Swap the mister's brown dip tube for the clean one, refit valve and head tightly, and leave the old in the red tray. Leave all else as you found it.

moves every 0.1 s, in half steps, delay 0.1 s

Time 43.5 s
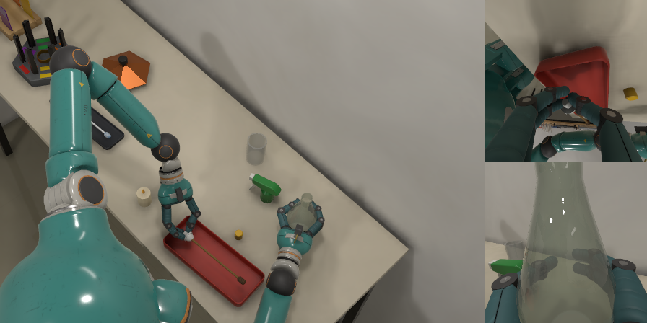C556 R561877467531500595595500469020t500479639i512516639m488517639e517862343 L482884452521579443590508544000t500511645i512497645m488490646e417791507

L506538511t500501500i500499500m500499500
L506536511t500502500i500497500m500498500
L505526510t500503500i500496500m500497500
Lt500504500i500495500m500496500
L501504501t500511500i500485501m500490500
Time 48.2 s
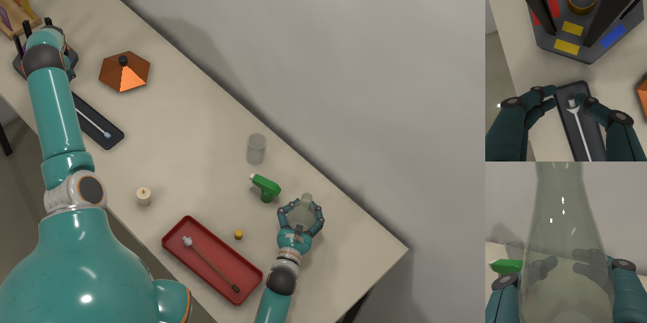C556 R561877467531500595595500469020t500479639i512516639m488517639e517862343 L382885569487599511587506549025t500521645i512479647m488480647e403785502

L521528489t500496500i500505500m500506500
L515528492t500496500i500505500m500506500
L508524497500498500500t500496500i500505500m500506500
L503518500t500496501i500505500m500506500
L500510500t500496501i500505500m500506500
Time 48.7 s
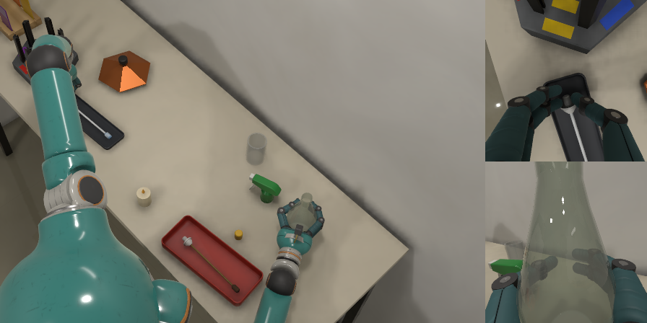C556 R561877467531500595595500469020t500479639i512516639m488517639e517862343 L386891567487599511587506550011t500515645i512486647m488488647e405787503

L500504500t500495500i500505500m500506500
L500502500500502500500t500500499i500505500m500501500
Li500505500m500501499
L500502500500500500500t500498499i500501499m500504498
Lt500491497i500503498m500508497
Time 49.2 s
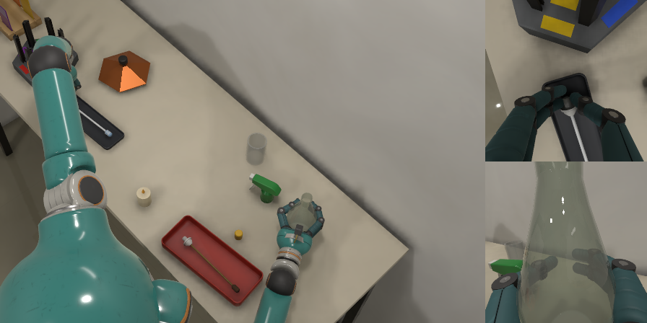C556 R561877467531500595595500469020t500479639i512516639m488517639e517862343 L386892567487598511587506549006t500514645i512493647m488490647e406788504

Lt500486495i500507496m500511496
Lt500483493i500509496m500515494
L501500501t500486494m500516493
Lm500518492
Lt500489495
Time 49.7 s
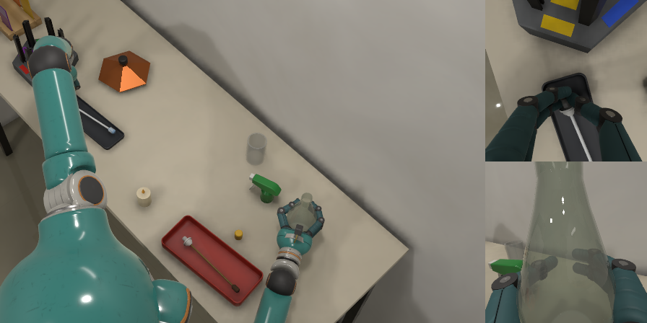C556 R561877467531500595595500469020t500479639i512516639m488517639e517862343 L386892567487598511587506549000t500509644i512500643m488489648e406788504

Lt500493497i500499500m500515493
Lt500497499i500496502m500512495
hold
hold
Lt500495498m500511496
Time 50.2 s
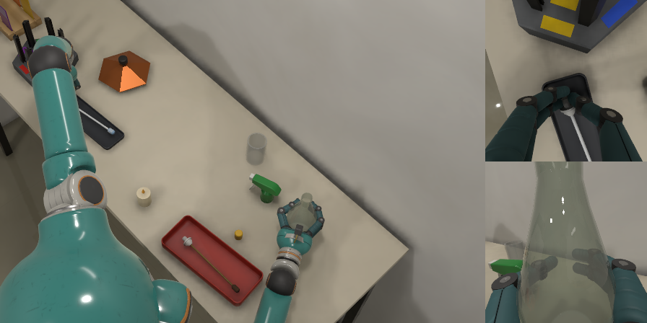C556 R561877467531500595595500469020t500479639i512516639m488517639e517862343 L386892567487598511587506549001t500511645i512497645m488490648e406788504

hold
hold
L504474504
L512446505
L529422507500510500500
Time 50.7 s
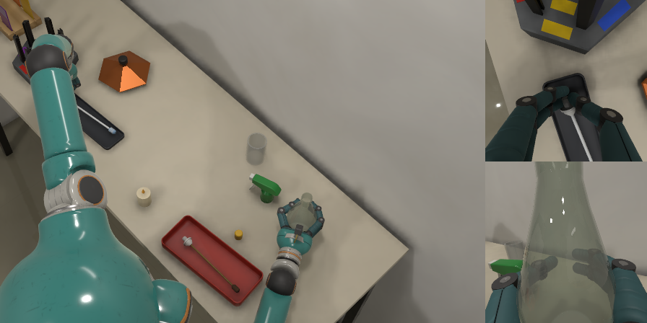C556 R561877467531500595595500469020t500479639i512516639m488517639e517862343 L387888567487598511587506549001t500511645i512496645m488490648e405786503

L546412506501520501500
L556408507503528503500
L563410505502532504500t500493497i500501499m500512495
L570414503503534505500t500492496i500502498m500513494
L575418500506534505500t500490496i500503499m500514494e489466477
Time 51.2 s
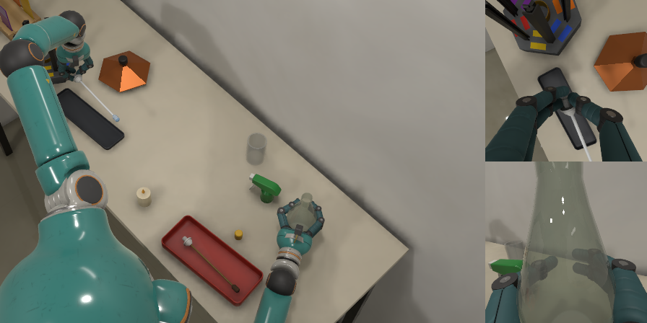C556 R561877467531500595595500469020t500479639i512516639m488517639e517862343 L400865568488598516595507529000t500511645i512497644m488490648e395774495

L578422497506534505500t500489496i500503499m500516493
L583426494509534505500t500489495i500503499
L586430491510532504500t500494497i500499500m500513494
L587434490509532505500t500496498i500497501m500511495
L587438487510534507500t500495498m500512495
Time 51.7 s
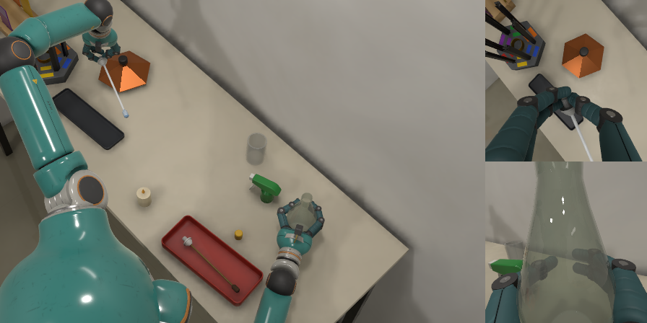C556 R561877467531500595595500469020t500479639i512516639m488517639e517862343 L422844567489595528599512499000t500511645i512499643m488490648e392767490

L590440484513534504500t500495498m500511495
L591442479514532502500
L594444477514534502500
L595448475514534502500e505506507
L593450474514534502500e506510511
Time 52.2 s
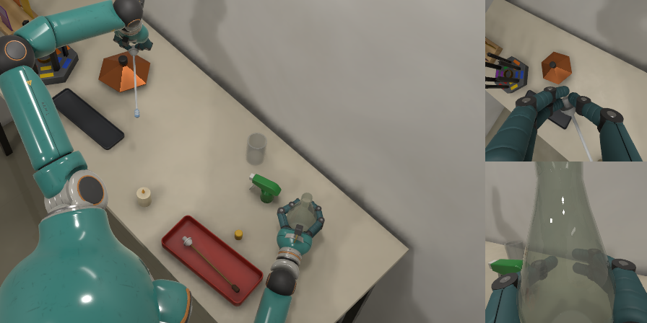C556 R561877467531500595595500469020t500479639i512516639m488517639e517862343 L446828562496591542594518470001t500512645i512497644m488491648e393764489

L593452471516534501500
L592454467518532500500
L592456464518532498500
L593458462520534496500
L590460460518534495500
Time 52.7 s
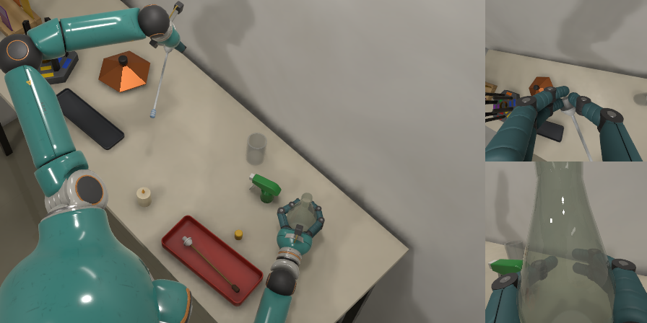C556 R561877467531500595595500469020t500479639i512516639m488517639e517862343 L471815553511582555581525447001t500512645i512496644m488491648e396767492

L590462457518532495500
L585464456519532493500
L585468453518532492500
L584468449519532490500
L582470447518532489500
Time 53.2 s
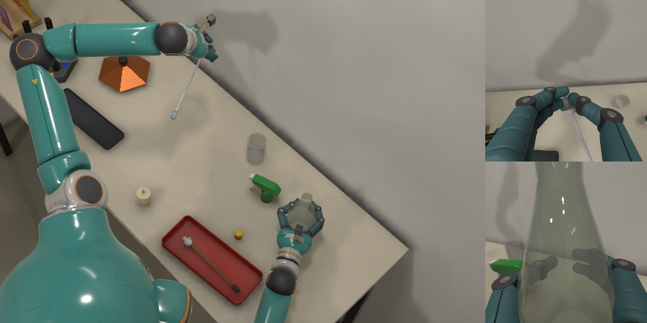C556 R561877467531500595595500469020t500479639i512516639m488517639e517862343 L495804541533571563564532430001t500512645i512496644m488491648e401770496

L581472446519532488500
L579474445518532486500
L575476441516532485500
L573478439516530485500
L570480437516530482500
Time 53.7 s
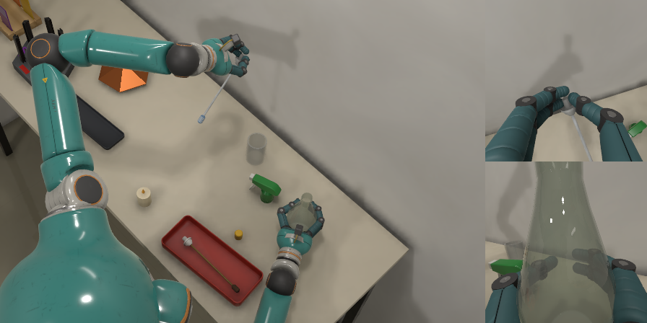C556 R561877467531500595595500469020t500479639i512516639m488517639e517862343 L516796526559554560546538420001t500512645i512496644m488491648e408774500

L567484434516530482500
L564484431515530481500
L561486429513530479500
L557490428513530479500e526516510
L555492426510530480500
